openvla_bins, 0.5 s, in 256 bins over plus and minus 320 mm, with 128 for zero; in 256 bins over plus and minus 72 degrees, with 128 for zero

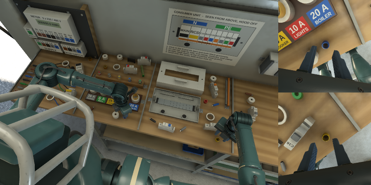R 398 213 891, 1 50 86, 72 60 -36, 35. L -80 104 961, 1 51 86, 51 74 -44, 35. Base. Camera 943, -1 -51 -86

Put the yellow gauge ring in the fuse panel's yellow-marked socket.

128 136 140 128 128 129 1 128 136 140 129 129 128 1 128 128 128
